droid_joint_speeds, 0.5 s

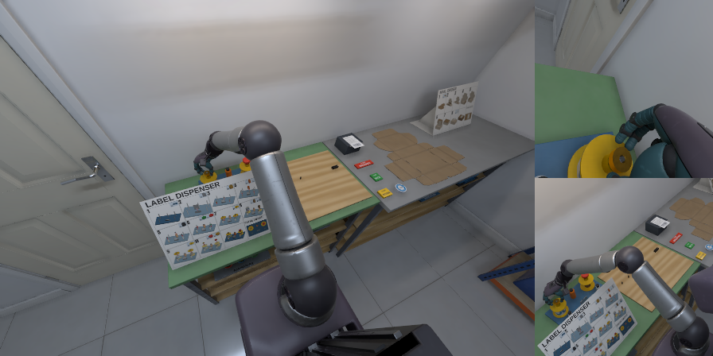R joints -2 53 11 68 27 35 -63, 695 176 116, -1 -2 -100, 63 77 -2, 35, tips 15 22 125, 24 72 125, 6 71 125, -10 40 64, -21 39 58. Torso joints 699. Base. Camera 16 124 763, 62 -25 -75, -37 -93 0

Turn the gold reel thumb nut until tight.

[-0.04, 0.59, 0.24, -1.15, -0.34, 1.36, -0.89, 0.74, 0.000, 0.008, 0.000, -0.001, -0.014, 0.000, 0.001, -0.014, 0.000, 0.000, 0.000, 0.002, -0.001, 0.001, 0.002, 0.000, 0.000, 0.000, 0.000]
